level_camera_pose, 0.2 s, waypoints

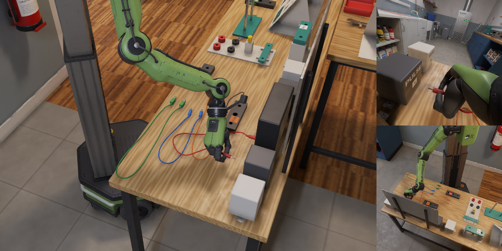R 119 1001 854, 31 94 -16, -43 -1 -90, 1, tips 18 34 106, 18 57 108, 7 44 64, -10 43 57. Base. Camera 1042, 0 71 71, 100 0 0
R530750463531594484457499410001t500500500i500500500m500500500r500500500 B500500500

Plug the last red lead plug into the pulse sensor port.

Rt500502499i500497498
